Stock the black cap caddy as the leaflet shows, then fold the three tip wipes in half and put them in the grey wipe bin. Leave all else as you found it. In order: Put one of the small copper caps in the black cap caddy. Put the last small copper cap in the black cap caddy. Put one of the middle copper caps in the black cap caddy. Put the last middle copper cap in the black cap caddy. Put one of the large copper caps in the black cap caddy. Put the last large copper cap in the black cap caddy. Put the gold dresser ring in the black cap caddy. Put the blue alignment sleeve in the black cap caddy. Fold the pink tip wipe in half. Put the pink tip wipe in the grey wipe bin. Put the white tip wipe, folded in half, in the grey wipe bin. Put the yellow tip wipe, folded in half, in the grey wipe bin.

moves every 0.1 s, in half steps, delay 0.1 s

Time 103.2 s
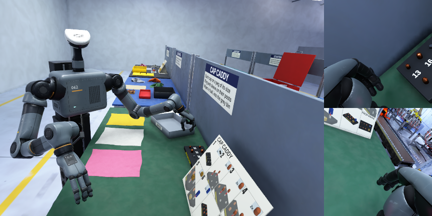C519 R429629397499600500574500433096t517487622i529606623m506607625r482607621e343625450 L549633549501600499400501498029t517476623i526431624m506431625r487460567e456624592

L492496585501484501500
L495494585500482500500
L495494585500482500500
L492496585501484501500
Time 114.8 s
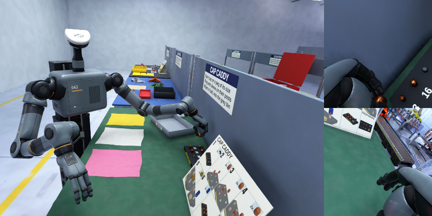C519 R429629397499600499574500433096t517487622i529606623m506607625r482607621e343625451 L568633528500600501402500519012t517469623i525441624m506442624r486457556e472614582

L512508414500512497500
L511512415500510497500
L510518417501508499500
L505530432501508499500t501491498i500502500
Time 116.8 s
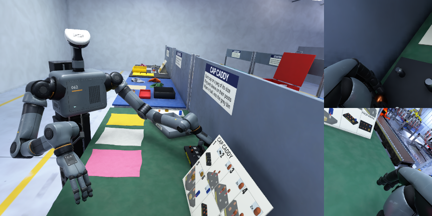C519 R429629397500600500574500433096t517487622i529606623m506607625r482607621e343625451 L572649500505600499405505531012t517469623i525440624m506442624r486457556e475612563

L500508500
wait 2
L501504501t500493498m500506497
L500500500t500498500i500501500m500502500
Lt500501500i500499500m500499500
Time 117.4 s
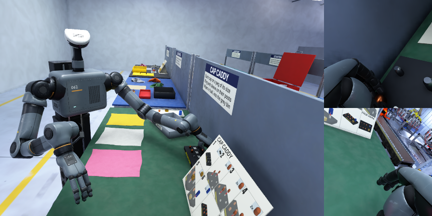C519 R429629397500600500574500433096t517487622i529606623m506607625r482607621e343625451 L572650500505600499405505531012t517470623i525441624m506442624r486457556e475612563

Lt500501500i500498500m500499500
Lt500502500i500498500m500498500
Lt500502500i500497500m500497500
L500500500t500506500i501493500m500492500r500501502
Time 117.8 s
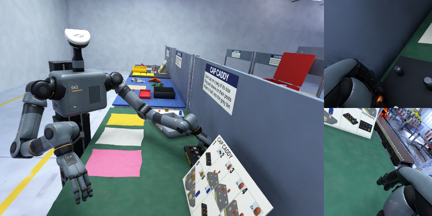C519 R429629397499600500574500433096t517487622i529606623m506607625r482607621e343625451 L572650500505600499405505531017t517472623i525438625m506440625r486457556e475612563

Li501493500m500491500r500501505
Lt500502500r500502506
Lr500502506
L500498500i500499500r500501505
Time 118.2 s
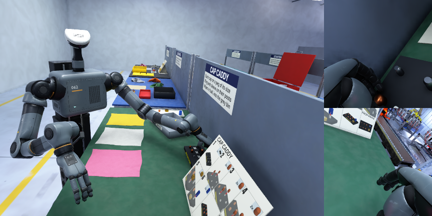C519 R429629397499600500574500433096t517487622i529606623m506607625r482607621e343625451 L572650500505600499405505531029t517476623i525431625m506431625r487459562e475612563

L500490500r500500504
L500478500e507492507
L500460506500498503500e511490508
L499446518501494504500e510490510
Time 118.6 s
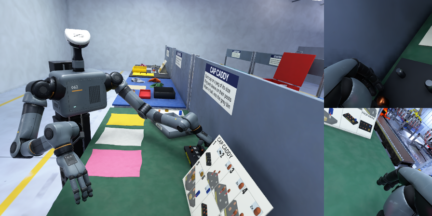C519 R429629397499600500574500433096t517487622i529606623m506607625r482607621e343625451 L572647500505600500405504531029t517476623i526431625m506430625r487460566e476611563

L494444540500492506500
L490454564500490506500
L487470581501488504500
L485482586501484504500
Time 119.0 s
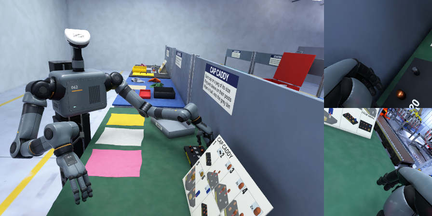C519 R429629397499600500574500433096t517487622i529606623m506607625r482607621e343625451 L570636510501600500403501525029t517476623i526431625m506430625r487460566e477611569

L482490586500482503500
L482492586501482501500
L482492586501482501500
L480492588500482500500
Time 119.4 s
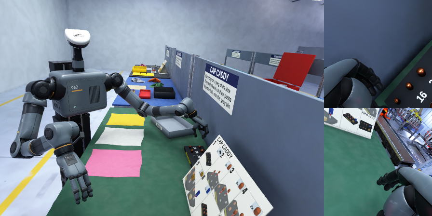C519 R429629397499600500574500433096t517487622i529606623m506607625r482607621e343625451 L566633529500600500401500511029t517476623i526431625m506430625r487460566e472615580

L479494586500482500500
L478494585501482501500
L478496585501484501500
L478496585501484501500
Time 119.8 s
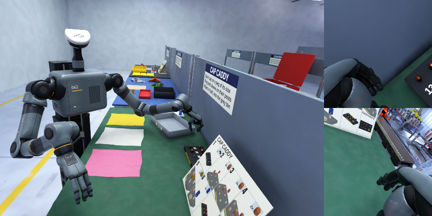C519 R429629397499600500574500433096t517487622i529606623m506607625r482607621e343625451 L561632549500600500400500498029t517476623i526431625m506430625r487460566e466618590

L478496585501484501500
L478496585500484500500e469504543
L476496584500482500500
L475496585501482501500
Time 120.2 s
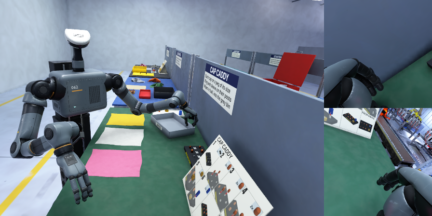C519 R429629397499600500574500433096t517487622i529606623m506607625r482607621e343625451 L556631568500600499401500485029t517476623i526431625m506430625r487460566e458620599

L473498584501484501500
L475498582500484500500
L475498582500484500500
L473498584501484501500
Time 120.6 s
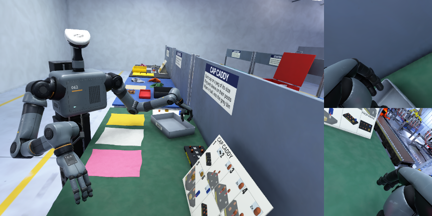C519 R429629397500600500574500433096t517487622i529606623m506607625r482607621e343625450 L550631586500600499404500473029t517476623i526431625m506430625r487460566e450621606

L471498584501484501500
L471498584500482500500
L471498581500482500500e465498524
L471500581501484501500
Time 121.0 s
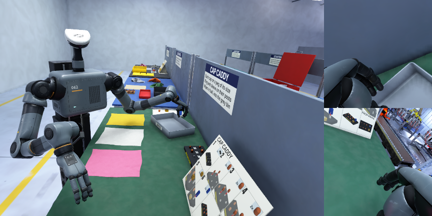C519 R429629397499600500574500433096t517487622i529606623m506607625r482607621e343625450 L544630605500600499408500460029t517476623i526431625m506430625r487460566e442622611

L469500582501482501500
L465500581500480500500
L463500579501480499500
L462500578503482500500
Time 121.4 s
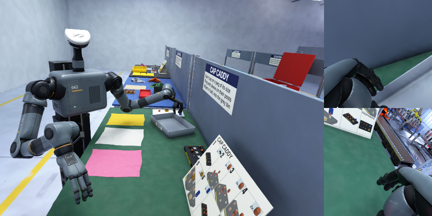C519 R429629397499600500574500433096t517487622i529606623m506607625r482607621e343625451 L536631623500600499415500448029t517476623i526431625m506430625r487460566e435622615

L459502578501482501500
L458502579500480500500
L458502576500480500500e468496513
L456502575501482501500e469494514
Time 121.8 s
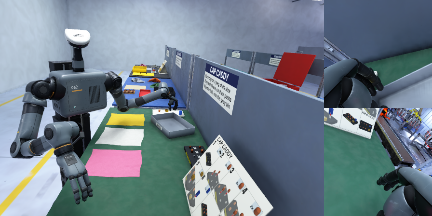C519 R429629397499600500574500433096t517487622i529606623m506607625r482607621e343625451 L527631640500600499423500436029t517476623i526431625m506430625r487460566e428622617

L456504575501482501500e470496510
L456504575500482500500e473496507
L458504576500480500500e476494507
L458506576500480500500e480494509
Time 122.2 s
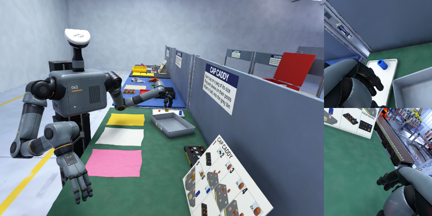C519 R429629397500600500574500433096t517487622i529606623m506607625r482607621e343625451 L517632657500600499433500426029t517476623i526431625m506430625r487460566e421621619

L459506578500480500500
L461508579503480500500
L463508579503482500500
L466510579500482500500
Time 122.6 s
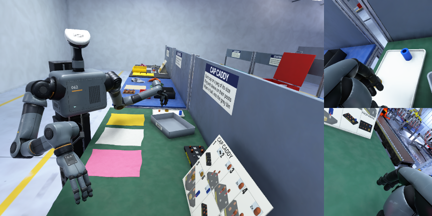C519 R429629397500600500574500433096t517487622i529606623m506607625r482607621e343625451 L508634675500600500445500416029t517476623i526431625m506430625r487460566e418619621

L472514579500486500500
L475522576501490501500
L480534562503492500500
L487542541501492499500
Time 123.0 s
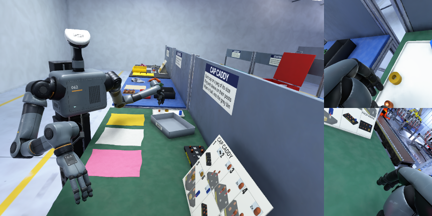C519 R429629397500600500574500433096t517487622i529606623m506607625r482607621e343625451 L502638692499600499454499411029t517476623i526431625m506430625r487460566e418617624

L494536520
L499524504
L499514499
hold
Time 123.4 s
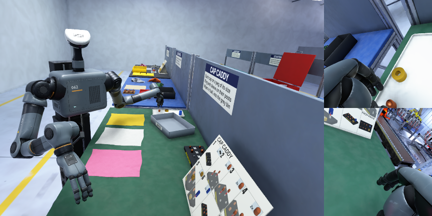C519 R429629397499600500574500433096t517487622i529606623m506607625r482607621e343625451 L501645695500600499456499410029t517476623i526431625m506430625r487460566e418617624

hold
hold
L501502501
L501504501
L501510501
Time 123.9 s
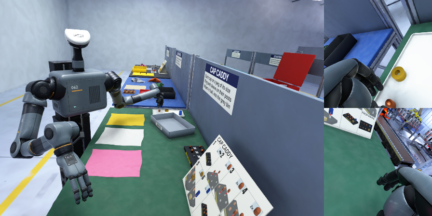C519 R429629397499600500574500433096t517487622i529606623m506607625r482607621e343625451 L501646696500600500456500410029t517476623i526431625m506430625r487460566e418617623

L503516503
L503520503
L501522501
L500526500
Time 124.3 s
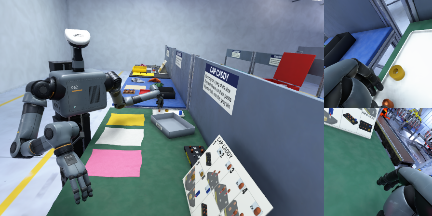C519 R429629397499600500574500433096t517487622i529606623m506607625r482607621e343625451 L501649696500600500456500410029t517476623i526431625m506430625r487460566e418618623

L500524500
L500522500
L500518500
L500512500
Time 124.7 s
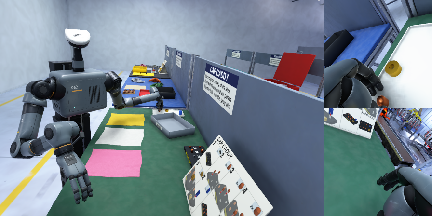C519 R429629397499600500574500433096t517487622i529606623m506607625r482607621e343625451 L502654696500600500456500410029t517476623i526431625m506430625r487460566e418619622

L499508499
hold
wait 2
L499500501t499495500i500505500m500505500
hold
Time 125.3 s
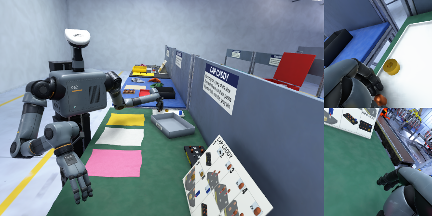C519 R429629397499600500574500433096t517487622i529606623m506607625r482607621e343625451 L501656696500600500456500410029t517476623i526431625m506430625r487460566e418619621

Li500505500m500505500
L500500500t500496500i500505500m500505500
Lt500496500i500505500m500505500
Lt500496500i500505500m500505500
